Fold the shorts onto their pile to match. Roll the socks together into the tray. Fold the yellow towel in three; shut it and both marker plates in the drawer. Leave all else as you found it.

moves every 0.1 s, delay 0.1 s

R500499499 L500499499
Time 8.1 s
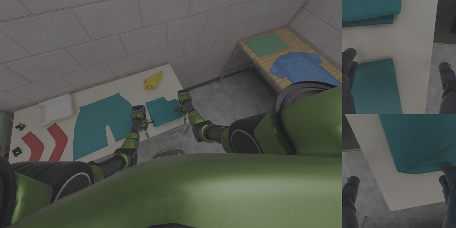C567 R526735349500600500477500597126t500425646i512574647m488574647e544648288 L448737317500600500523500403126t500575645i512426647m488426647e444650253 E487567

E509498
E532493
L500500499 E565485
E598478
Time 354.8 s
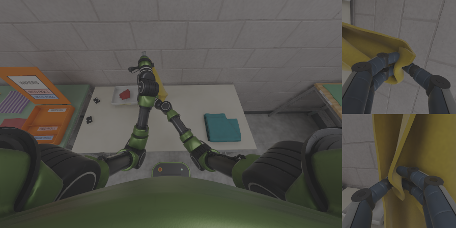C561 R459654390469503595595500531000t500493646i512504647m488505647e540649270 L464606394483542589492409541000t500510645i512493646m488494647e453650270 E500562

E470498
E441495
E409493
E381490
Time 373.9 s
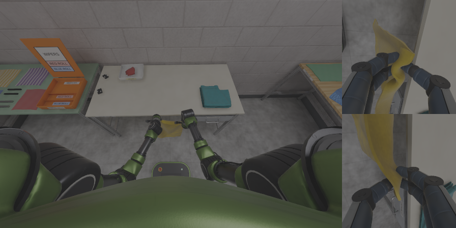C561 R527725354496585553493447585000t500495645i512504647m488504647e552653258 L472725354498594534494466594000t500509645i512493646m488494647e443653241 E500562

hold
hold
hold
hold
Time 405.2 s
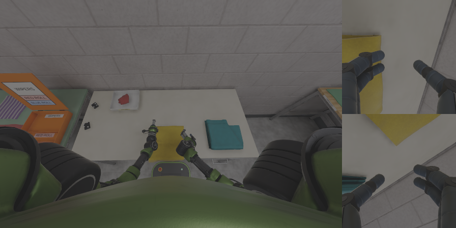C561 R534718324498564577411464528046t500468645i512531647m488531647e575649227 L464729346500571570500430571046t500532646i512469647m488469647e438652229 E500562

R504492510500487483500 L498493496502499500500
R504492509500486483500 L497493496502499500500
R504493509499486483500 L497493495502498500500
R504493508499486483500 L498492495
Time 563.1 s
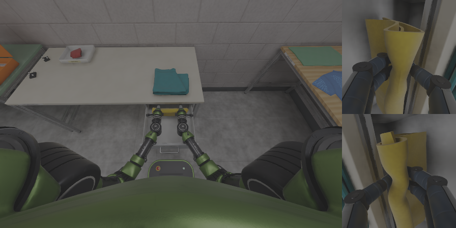C561 R518703366500574568500568426004t500487644i512509647m488508648e559653241 L476703366500574567500433574002t500512646i512493647m488494647e442653238 E500562

R500517484493500500500 L500517484494500500500
R500516484493500500500 L500516483494500500500
R500516484493500500500 L500516483493500500500
R500516484493500500500 L500516484493500500500
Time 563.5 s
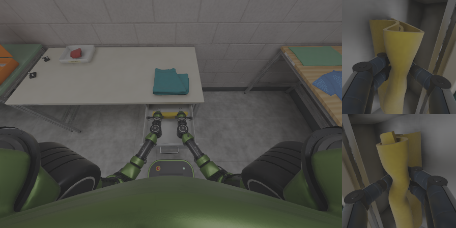C561 R518710360500579562500562421004t500487644i512509647m488508648e560653240 L476710360500579562500438579002t500512646i512493647m488494647e441653237 E500562

R500516485493501500500 L500515485493500500500
R500515485493501500500t500531482 L500515486493500500500
R500514486492500500500 L500514486492500500500
R500513486492500500500 L500513486492500500500
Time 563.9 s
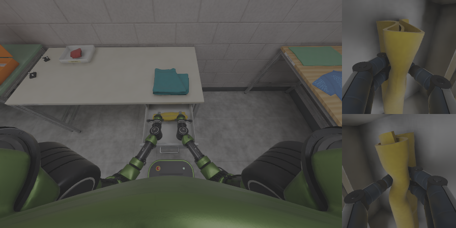C561 R518716355500584555500555416004t500487644i512509648m488508648e561653239 L476715355500584555500445584002t500512646i512493647m488494648e440653236 E500562

R500513486493500501500 L500513486493500500500
R500512486493500500500 L500512486493500500500
R500512486493500500500 L500512486493500500500
R500511486493500500500 L500511486493500500500
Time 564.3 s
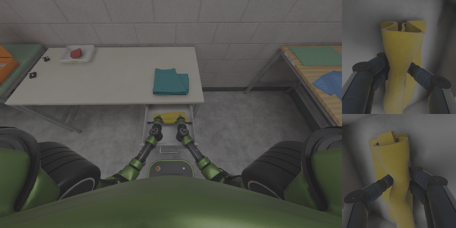C561 R518720350500588547500547412004t500487644i512510648m488508648e561653238 L476720350500588547501453588002t500512646i512493648m488493648e439653235 E500562

R500511486493500500500 L500511486493500500500
R500510487493500500500 L500510486493500500500
R500510487493500500500 L500510486493500500500
R500509486493500501500 L500509487494500500500
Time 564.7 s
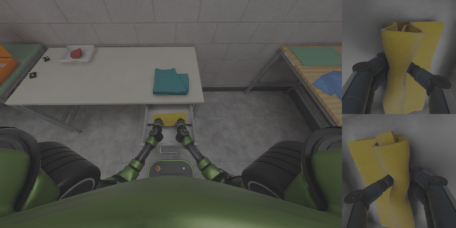C561 R518725346500592539500539408004t500487644i512510648m488508648e562653238 L476725345500592539501461592002t500511645i512493648m488493648e439652234 E500562

R500509486493500501500 L499509487494500500500
R500508486494500500500 L499508487494499500500
R500507487495500500500 L500508486495499500500
R500507487495500500500 L500507486495500500500
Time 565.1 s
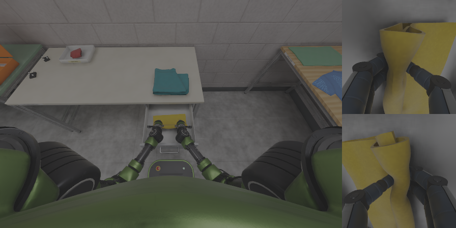C561 R518728341500595532500532405004t500488644i512510648m488509649e562653237 L476728341500595532500468595002t500511645i512493648m488493648e438652234 E500562

R500506486496500500500 L500506486496500500500
R500504488497501500500 L500504488m500529483
hold
R500501497 L500501497499500500500
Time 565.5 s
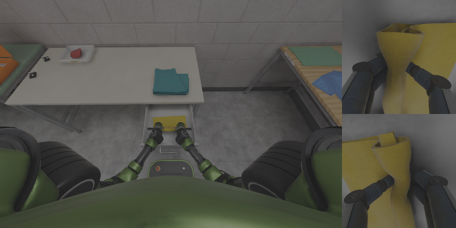C561 R518730336500596528500528404004t500488644i512510648m488509649e563652236 L476730336500596528500472596001t500511645i512493648m488493648e437652232 E500562

R500501499499500500500
hold
hold
hold
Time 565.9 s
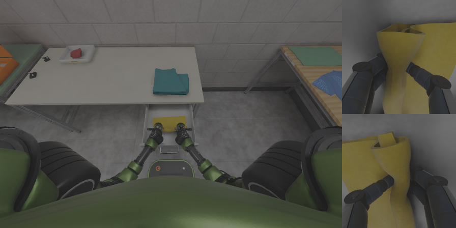C561 R518730336500596527500527404004t500488643i512510648m488509649e563652236 L476730336500596527500473596001t500511645i512493648m488493648e437652232 E500562

hold
R500499499500500500500t500525487i500476487m500475486 L500500499t500471483i500523486m500524486
R500499498t500504497i500498496m500498495 L499500498t500494495i500500496m500500496
R500499498t500477502i500524499m500524499 L499499498t500523501i500475500m500476500
R500499498t500467502i500527499m500530499 L499499498t500534501i500469500m500470500
R499498498t500465501i500533498m500534498 L499498498t500537500i500466499m500466498
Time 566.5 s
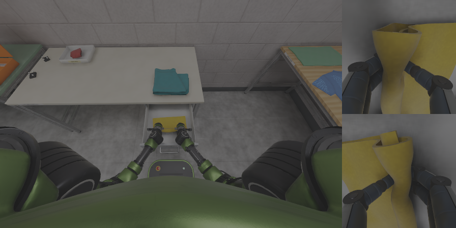C561 R518730336500596527500527404039t500470645i512527647m488526648e563652236 L476730335500596527500473596037t500528646i512474648m488475648e437652232 E500562

R499498498t500482500i500518499m500519499 Lt500519499i500481498m500480498
R500499497t500495500i500512499m500512499 L499499497t500505500i500488499m500487499
Ri500507500m500507500 L500500497i500493500m500493500
R500499497t500502500 L500500497i500495500m500494500
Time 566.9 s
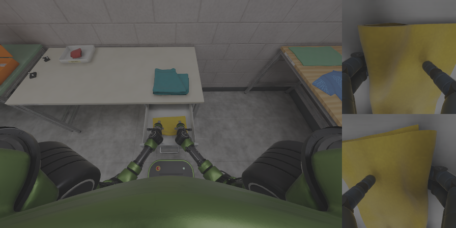C561 R518729335500596527500527404074t500454645i512545646m488544646e564652235 L475729335500596527500473596073t500546646i512456646m488456646e437652231 E500562

R500499497 L500500497t500499500i500496500
L500500497501500499500
R500499498i500501500
R500499498m500501500 L500499498
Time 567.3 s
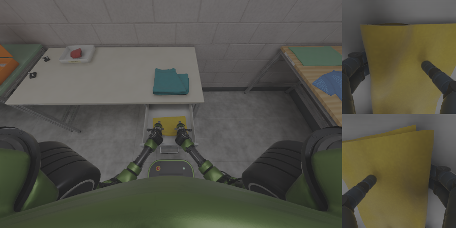C561 R518729334500596527500527404075t500455645i512547646m488547646e564652235 L476729334500596527500473596074t500545646i512454646m488454646e436652230 E500562

R500499497i500499500 L499499498i500498501m500499501
Ri500497500m500499500 L500499497i500499501
R500499498m500497500 Lm500501501
R500498498 L500499497i500501500
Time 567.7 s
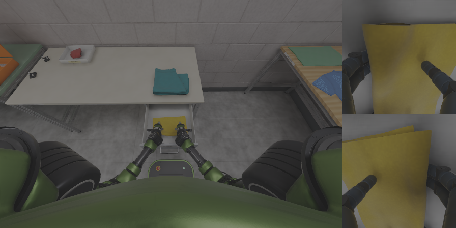C561 R518729334500596527500527404075t500455645i512546646m488547646e565652234 L475729334501596528500472596075t500545646i512454647m488453647e436652230 E500562

R500498497 Lm500501500
L500499498i500501500m500501500
R500499497 L500499498i500501500m500502500
L500499497i500502500
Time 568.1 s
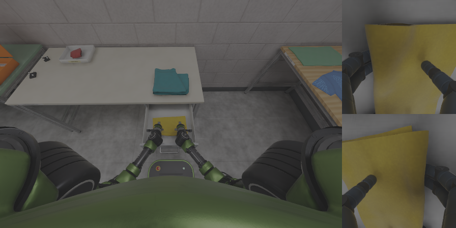C561 R518729333500596527500527404073t500455645i512545646m488545646e565652234 L475729333501596528500472596074t500545646i512455647m488454647e436651229 E500562

R500499497 L500499497
L500499497i500501500
R500499497 L500499497
R500499497
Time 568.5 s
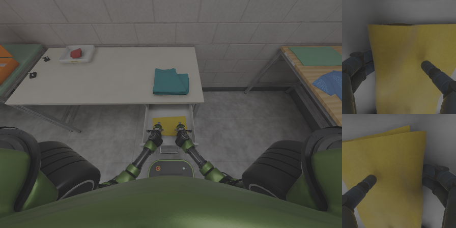C561 R518728332500596527500527404073t500455645i512545646m488545646e565652233 L475729332501596528500472596072t500545646i512456647m488455647e435651229 E500562

L500499498
hold
R500500499
hold
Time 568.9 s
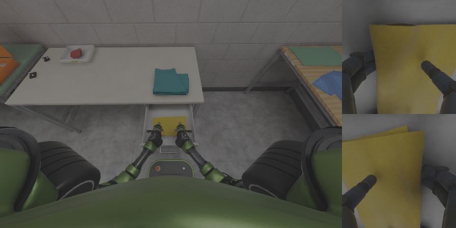C561 R518728332500596527500527404073t500455645i512545646m488545646e566652233 L475729332501596528500472596072t500545646i512456647m488455647e435651228 E500562

hold
R500491496 L501491497499500501500
R500483494499500499500 L501482495498500501500
R500475495500500499500 L501474496499500501500
R500472499 L500472498501500500500
R500469502502500500500 L500469502502500500500
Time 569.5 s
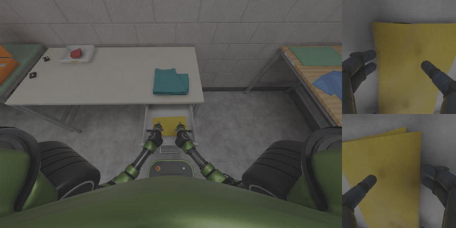C561 R518722330500596527500527404073t500455645i512545646m488545646e568651231 L476722331500596527500473596072t500545646i512456647m488455647e433651227 E500562

R500467504503500500500 L500467504503500500500
R500465506505500500500 L500465506504500500500
R500465506506500500500 L499465506506500500500
R502465507507500500500 L498466507507500500500
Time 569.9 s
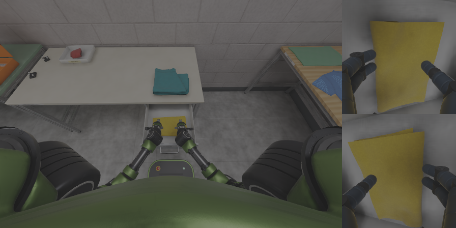C561 R518710332500595531500531405073t500455645i512545646m488545646e569651229 L476710332500595531500469595072t500545646i512456647m488455647e432650225 E500562

R504467508508500500500 L496467508508500500500
R506469509509500500500 L494469509509500500500
R507471509509500500500 L493471509509500500500
R507474509508500500500 L493474509508500500500
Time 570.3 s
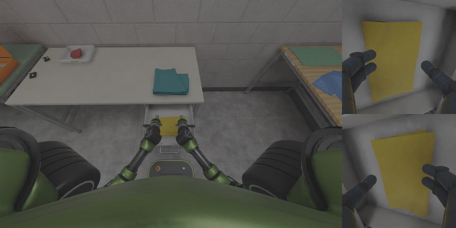C561 R519699335500592540500540408073t500455645i512545646m488545646e570650227 L474699336500592540500460592072t500545646i512456647m488456647e431649222 E500562

R507477509507500500500 L494477509507500500500
R505485506 L495485506
hold
hold
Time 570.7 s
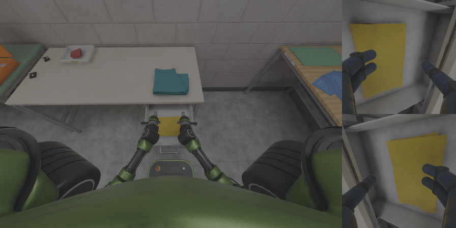C561 R522692339500588547500547412073t500455645i512545646m488545646e570650226 L472691339500589546500454589072t500545646i512456647m488456647e432649221 E500562

hold
R500505501t500505500i500495500m500495500 L501504501t500496500i500504500m500504500
R499510502t500512500i500487500m500488500 L501509502t500488500i500512500m500511500
R499513503t500512500m500488500 L501514503t500488500i500512500m500511500
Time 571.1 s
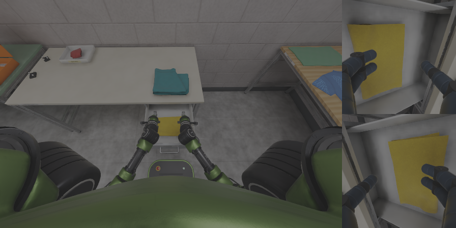C561 R522693339500588547500547412063t500459645i512540646m488540646e570650226 L472693339500588547500453588064t500541646i512460647m488459647e432649221 E500562

R499514503t500512500i500488500m500488500 L501515503t500488500i500512500m500512500
R499516503t500512500i500488500m500488500 L501516504t500488500i500512500m500513500
R499517504t500512500i500489500m500488500 L501517504t500488500i500513500m500513500
R498518504t500507500m500492500 L502518504t500495500i500504500m500505500
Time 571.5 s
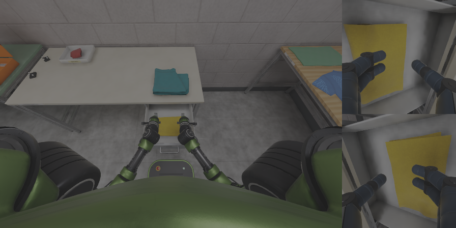C561 R521699340500588547500547412033t500475645i512525646m488525646e569650227 L472699341500588547500453588033t500525646i512475647m488475647e433650223 E500562

R498519504t500508498i500494499m500494499 L502518504t500490497i500508498m500508498
R498519505t500503500i500498500m500498500 L502519504t500496500i500504500m500505500
R499520505t500507498i500496499m500495499 L501520505t500491497i500508498m500508498
R499520505499500500500t500517493i500487496m500486496 L501521505499500500500t500481492i500516494m500516494
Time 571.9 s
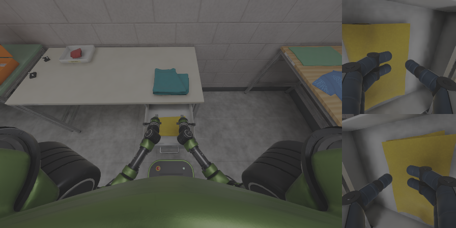C561 R520707343500588547500547412018t500483644i512519646m488518646e567651230 L473707343500589547500453589015t500515644i512484645m488484646e434650225 E500562

R499520505t500502500i500499500m500499500 L501520505t500497499i500503499m500503499
R499520504t500509497i500492498m500492498 L501520504t500508503i500495502m500495502
R499520504t500490504i500505502m500506502 L501519504i500492504
R498519504i500504502 L502518504t500507503m500495502
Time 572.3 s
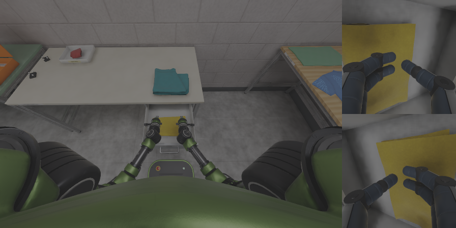C561 R520713344500589546500546411006t500490642i512513644m488513644e565652232 L473713344500589546500454589016t500517644i512484646m488484646e436651228 E500562

R498517504 L502517504
R498516503m500502501 L501517503
R499515503 L501516503
R499514503 L501515503
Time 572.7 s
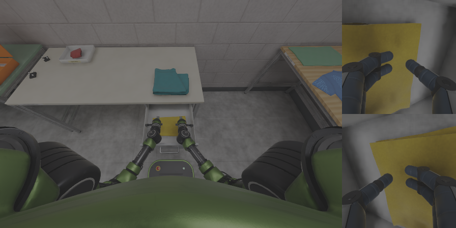C561 R519719346500589546500546411020t500481645i512518646m488518646e564652235 L474720346500589546500454589020t500519646i512482647m488482647e437652231 E500562

R499513503 L501513503
R500509501 L501508501
R500504501 L501504500
hold
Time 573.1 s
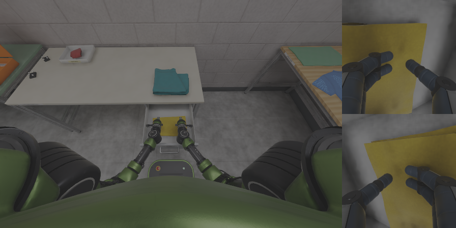C561 R519723346500589546500546411020t500481645i512518646m488518646e562653236 L474723347500589546500454589020t500519646i512482647m488482647e438652232 E500562

hold
R500499499
R500500499
R500501499 L500501500
R500503499 L500503500500499500500
R500504500 L500504500
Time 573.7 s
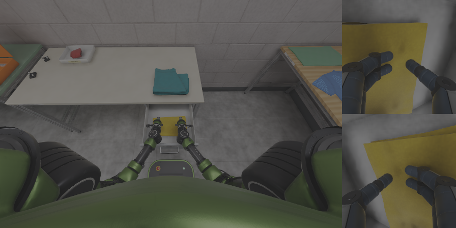C561 R519724347500589546500546411020t500481645i512518646m488518646e562653237 L474724347500589546500454589020t500519646i512482647m488482647e439652233 E500562

R500505500 L500505499
R500505499 L500504499
R500504499 L500504499
R500504499 L500504499
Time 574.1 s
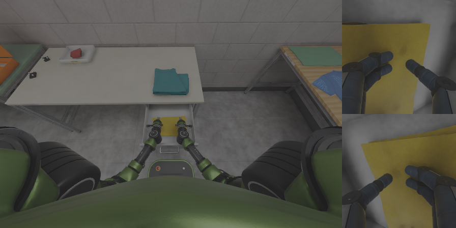C561 R519726347500589546500546411020t500481645i512518646m488518646e562653237 L474725347500589546499454589020t500519646i512482647m488482647e439652234 E500562

R500504499 L499504499
R500504499 L500504499
R500504499 L500503499
R500503499 L500503499
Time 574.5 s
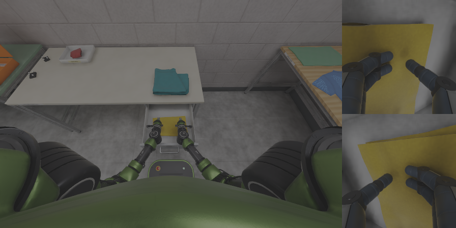C561 R519727347500589546500546411020t500481645i512518646m488518646e562653238 L474727347500589546499454589020t500519646i512482647m488482647e439652234 E500562

R500503499 L500503499
L500503499
hold
Rm500501500 Li500499500
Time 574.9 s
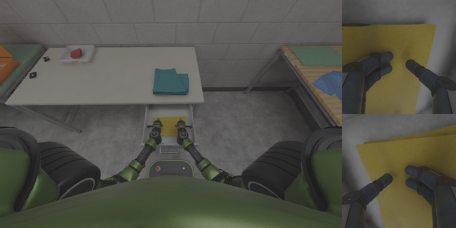C561 R519728347500589546500546411019t500481645i512518646m488517646e561653238 L474728347500589546499454589020t500519646i512483647m488482646e439653234 E500562

L500500500
Li500498500
R500500500m500502501
R500501502i500501501 L500500502
R500501504 L500500505
R501501506 L500500506i500498501
R501500507 L500500507m500498501
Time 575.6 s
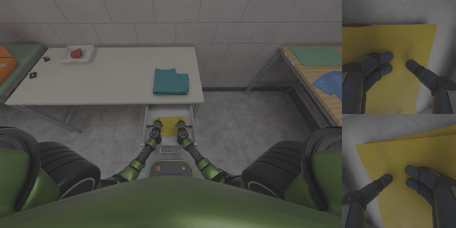C561 R519728348500589546500546411020t500481645i512518647m488518646e561653239 L474728348500589546499454589020t500519646i512482646m488483646e440653236 E500562

R500500507500501500500 L500500507i500498501
R500500507 L500500507
R500500507 L500501507m500499500
R501501507 L500501507
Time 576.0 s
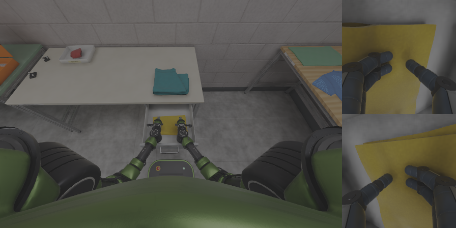C561 R519728350500589546500546411019t500481645i512518647m488518646e560653241 L474728351500589546499454589021t500519646i512482647m488482647e441653237 E500562

R500500507 L500500507
R500500507m500502501 L500500507
R500500507 L500500507
R500500507i500502500 L500500507
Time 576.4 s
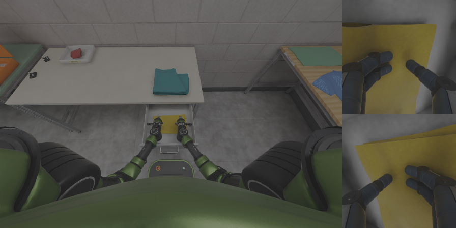C561 R519728352500589546500546411020t500481645i512518647m488518647e558653243 L474728353500589546499454589021t500519646i512482647m488482646e442653240 E500562

R501500507 L500500506
R501500506 L500500506
R501501506 L500500507
R500501507 L500500507
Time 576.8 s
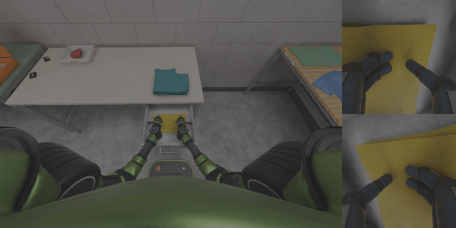C561 R519728355500589546500546411020t500481645i512518646m488518647e557653244 L474728355500589546499454589021t500519646i512482647m488482646e443653241 E500562

R500500507 L500500507
R500500507 L500501507
R500500506i500501501 L500500507
R500500506 L500500507
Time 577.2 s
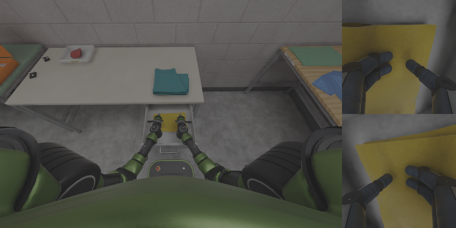C561 R519728357500589546500546411020t500481645i512518646m488518647e556653246 L474728358500589546499454589021t500519646i512482647m488482646e444653243 E500562

R500500506 L500500507
R501501507 L500500507
R501501507 L500500506
R500500507 L500500506
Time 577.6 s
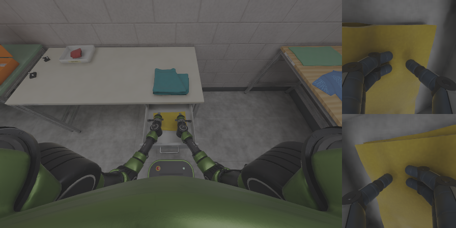C561 R519728360500589546500546411020t500481645i512518647m488518647e555653248 L474728361500589546499454589021t500519646i512482647m488482646e445653246 E500562

R500500506 L500500507
R500500506 L500500507
R501501506 L500500507
R500500506500500500500 L499500507
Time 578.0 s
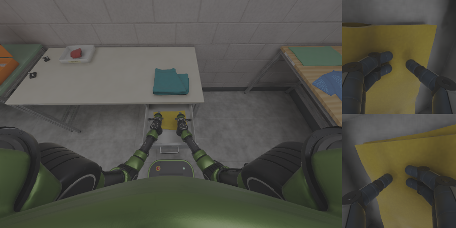C561 R519728362500589546500546411020t500481645i512518647m488518647e554653250 L474728363500589546499454589021t500519646i512482647m488482646e446653248 E500562

R500500506 L499500507i500499500m500500501
R500500506m500502500 L500500507
R501501506 L500500507
R501501506 L500500507i500499501
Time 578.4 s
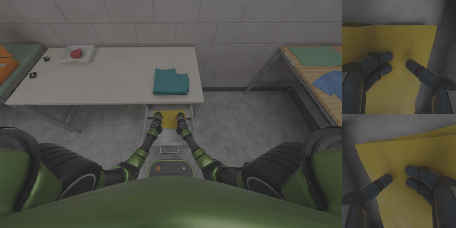C561 R519728364500589546500546411020t500481645i512518647m488518646e554653251 L474728365500589546500454589020t500519646i512482646m488482647e446653250 E500562

R501500506 L500500506m500499500
R500500507 L500500506
R500500507 L500500506
R500500506 L500500507
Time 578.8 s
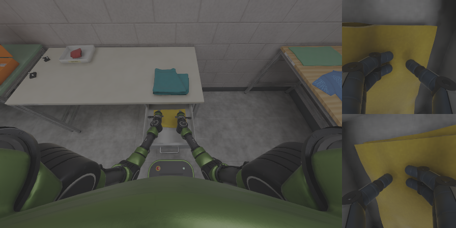C561 R519728367500589546500546411020t500481645i512518647m488518646e553653254 L474728368500589546500454589020t500519646i512483647m488482647e447653252 E500562

R501500505 L500500507i500498501
R501500506 L500500507
R501500506m500502501 L500500507i500498500
R500500506 L500500507m500498500
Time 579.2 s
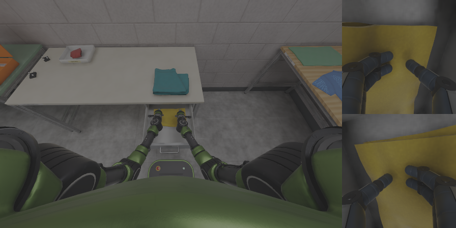C561 R519728368500589545500545411020t500481645i512518647m488518646e552653255 L474728370500589546500454589020t500519646i512482647m488482647e448653254 E500562

R500501506 L500500507
R500501505 L500500506
hold
R501500501 Lm500499501
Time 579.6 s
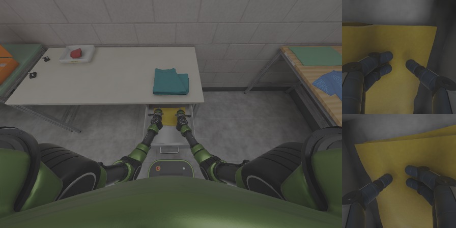C561 R519728370500589546500546411020t500481645i512518647m488518646e551653257 L474728373500589546499454589021t500519646i512482646m488481646e449653256 E500562

Li500498501
Ri500502500
Rm500502501
R500497499 L500497499
R500488497 L500488497m500500501
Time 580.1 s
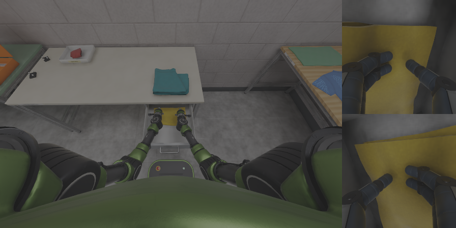C561 R519728370500589546500546411020t500481645i512518646m488518647e551653257 L474728373500589546499454589021t500519646i512482647m488481647e449653256 E500562

R500480495 L500480494
R500474492i500500501m500501501 L501474491i500499500
R500472490i500499500m500499500 L500472488i500501500m500501499
R501472488 L499472485
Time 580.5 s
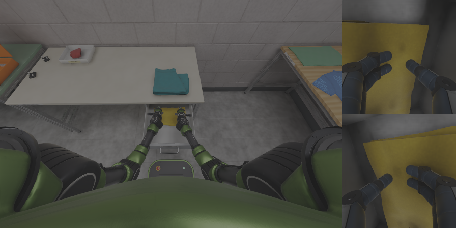C561 R519720368500589546500546411021t500481645i512519647m488520648e553653252 L474720370500589546499454589021t500519646i512480647m488482647e447653251 E500562

R501471486501500500500 L498471483501501500500
R502470484m500499499 L498471481
R502469483501499500500 L498469479
R502468482 L498467479
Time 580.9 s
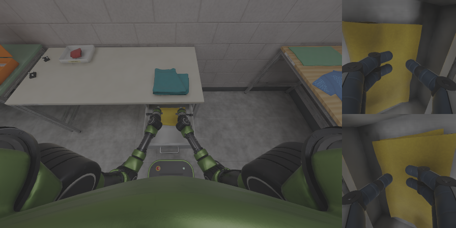C561 R520710363500589546500546411020t500481645i512519647m488518647e557653245 L474710363500589546500454589021t500519646i512481647m488482647e444653242 E500562

R502466483501500500500 L498466480
R502464485500502500500 L498465482500498500500
R503463486499503500500 L497464484499497500500
R503463486498504500500 L497463486499496500500
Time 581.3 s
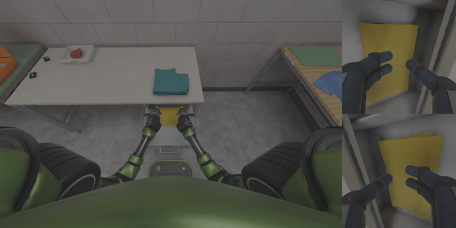C561 R521697357501588547499547412020t500481645i512519647m488518646e560653239 L473697357499589546499454589021t500519646i512481647m488482647e441653236 E500562

R503463487498504500500 L497463486498496500500
R503463488499505500500 L497463487498495500500
R503464489499504500500 L497464488498496500500
R504466489498504500500 L496466490499496500500
